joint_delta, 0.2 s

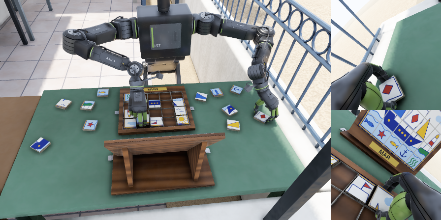R joints 108 42 -115 113 59 -65 81, 510 -196 34, 0 1 -100, 100 0 0, 51, tips 15 14 124, 24 80 125, 6 79 125, -10 43 56, -22 42 51. L joints 75 69 -83 101 49 -73 80, 516 383 8, 0 0 -100, -76 -65 0, 51, tips 15 -12 124, 24 -78 125, 7 -78 125, -10 -43 56, -22 -42 51. Torso joints 339. Base. Camera 1236 -197 793, -71 10 -70, 11 99 3

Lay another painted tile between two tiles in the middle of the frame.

R494494500491497504499485t501518497i499491499m500491498r500500500l501499500 L499500500498500502501485t501483498i500506499m500509498r499501500l500500500 B500500500
